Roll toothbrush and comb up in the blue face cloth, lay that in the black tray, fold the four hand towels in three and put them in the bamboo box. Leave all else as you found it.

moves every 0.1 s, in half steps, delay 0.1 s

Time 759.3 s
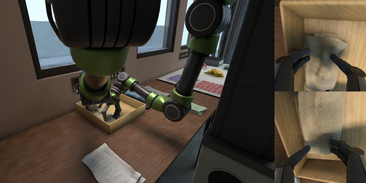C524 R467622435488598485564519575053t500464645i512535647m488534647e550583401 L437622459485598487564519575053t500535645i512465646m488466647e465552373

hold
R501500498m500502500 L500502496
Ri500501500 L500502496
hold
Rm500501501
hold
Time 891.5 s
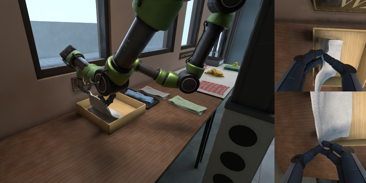C524 R463591421486599491567517573000t500498643i512512644m488505646e567560430 L427591455496600503569501573000t500514643i512499645m488501644e479544381

R490514485499502502500 L492514486
R496508491 L495508492
hold
R503500499499500502500
L503498499
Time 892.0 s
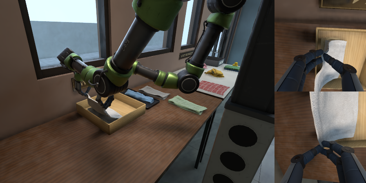C524 R462593419485598490567517572000t500498643i512512644m488505646e566560430 L425593453496600503568501573000t500514643i512499645m488501644e479545380

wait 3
R503500499
R505500503 L507500504
R509502508 L511502509
R516504516 L517504515499500502500
R520508521498498499500 L521506519
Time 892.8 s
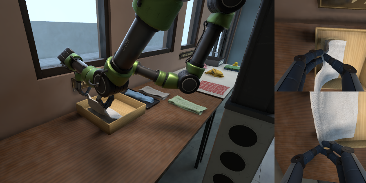C524 R462594420484598490567518572000t500498643i512512644m488505646e567560430 L426594454496600503568501573000t500514643i512499645m488501644e480545381

R524510526 L524508526498500503500
R528512528 L527510530498500503500
R528514528 L527512530495500504500
R526518527499500502500 L527518525495500504500
R524522526496498502500 L525522524494500506500
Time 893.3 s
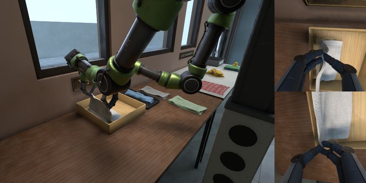C524 R467596426485598489567518572000t500498643i512512644m488505646e571561431 L430596460494600501568504573000t500514643i512499645m488501644e481544383

R524528526 L523526523494500506500
R523528523496498502500 L522526525493498508500
R523528523495500504500 L523526523493498508500
R523528523495500504500 L523526523493498508500
R524528526495500504500 L523526523491500507500
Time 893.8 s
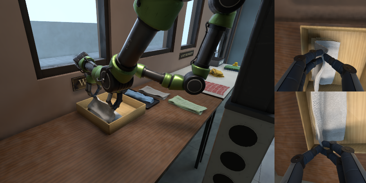C524 R472602432483597485565522572000t500498643i512512644m488505646e577562431 L436602466489599495567511573000t500514643i512499645m488501644e484543388

R522528525497500505500 L522526525492500505500
R523528523495498504500 L523528523494500506500
R523528523495498504500 L522528522493498508500
R522528522495498504500 L522528522493498508500
R522528522495500504500 L522528522491498507500
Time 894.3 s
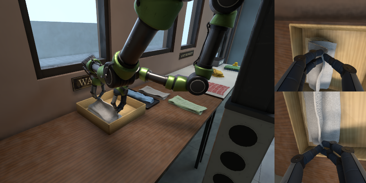C524 R477609437480596482564527572000t500498643i512512644m488505646e581562431 L440609471484598489566519573000t500514643i512499645m488501644e486540393

R522530522495500504500 L522528522491500507500
R522528525495500504500 L522528522493500508500m500517490
R522528522497500505500 L522528522493500508500
R520526521497500505500 L520526521493500508500
R519524518495500504500 L519522518494498506500e498470538
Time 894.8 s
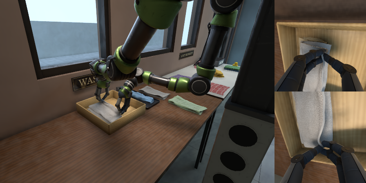C524 R481615442477595478563531571000t500498643i512512644m488505646e583563431 L444615476480597483565526572000t500514643i512499645m488501644e487536399

R517520515496498502500 L515518514495498504500e498472534
R513514510 L512512507496500502500
R507508504 L507506504
hold
hold
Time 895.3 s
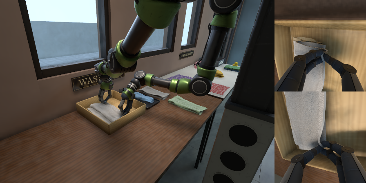C524 R484619445475594476562534571000t500498643i512512644m488505646e585563431 L447619479477595479564531571000t500514643i512499645m488501644e487531406

L502498497
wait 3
R500500500m500479488 L502500497
R501502498t500512492i500491497m500487493 L502502497t500484493i500509494m500508495
R501504498t500493500i500502501m500504499 L501504498t500498499i500492499m500490500
R501504498t500479503i500510503m500516501 L501502498t500508502i500479501m500478502
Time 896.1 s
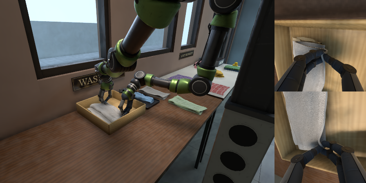C524 R484619446476594476562534571000t500498643i512512644m488505646e584563431 L447619479477595479564531571000t500514643i512499645m488501645e487531406

R501504498t500477503i500512503m500519501 Lt500511502i500478501m500476502
Rt500481503m500517501 Lt500512503i500481502m500480502
Rt500492501i500505501m500508500 L502498497t500506502i500492501m500491501
R503498499t500499500i500501500m500502500 L504498498t500501500m500498500
R503496502 L504496500t500499500i500501500
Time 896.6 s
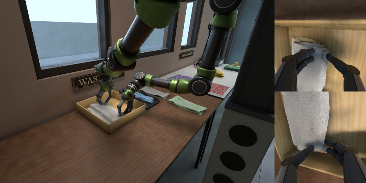C524 R484620446475594476562534571031t500475646i512523647m488524647e584563431 L447620479477595479564531571032t500525646i512476647m488476647e486530406

R503494502 L504494500
hold
hold
hold
hold
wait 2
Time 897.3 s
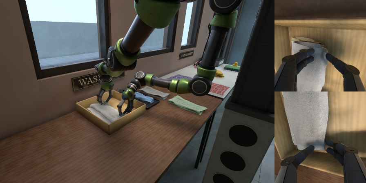C524 R484619446476594476562534571030t500476646i512523647m488523647e585563431 L448620479477595479564531571030t500524646i512477647m488476647e486530407

L502496497
hold
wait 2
R502490501503500499500 L502488497
R502480504504500498500 L503478499504498498500
R503468507508500495500 L507468500507498497500
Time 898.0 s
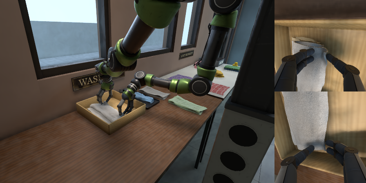C524 R484619446476594476562534571030t500476646i512523647m488523647e585563431 L448619479477595479564531571030t500524646i512477647m488476647e487530406

R504462509510500494500 L507464500509498493500
R503458511514500492500 L509458501510498492500
R500456512515500490500 L506456501512498491500
R497454512517500487500 L507454500513498489500
R497456512517500487500 L507456500516500489500
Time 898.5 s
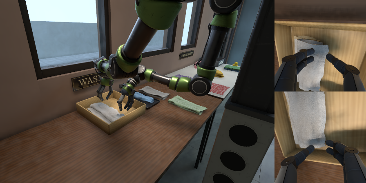C524 R485611449480597484563525573030t500476646i512523647m488523647e584563431 L449611480482597485564523574030t500524646i512477647m488476647e488536401

R495458513518500485500 L505458499517500487500
R495460513517500487500 L505460499517500487500
R493462512515500486500 L505462499514500488500
R496466511514500488500 L504464500513500489500
R497470510511500490500 L505472499511500490500
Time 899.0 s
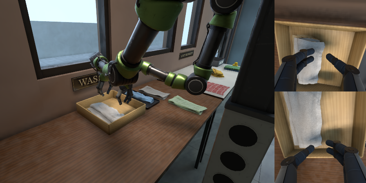C524 R484603452490599497565509575030t500476646i512523647m488523647e579563433 L450602481491600497565508576030t500524646i512477647m488476647e489541395

R498476508509500493500 L505478499509500493500
L503484499
R500494500504500498500
R501498498 L501496498
hold
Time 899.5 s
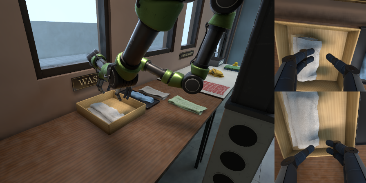C524 R483598454495600503565501576030t500476646i512523647m488523647e575562434 L451598481495600503565501576030t500524646i512477647m488476647e488542393

hold
hold
hold
L501500498
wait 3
R497506493 L499506495501500498500
R493514489 L496514488
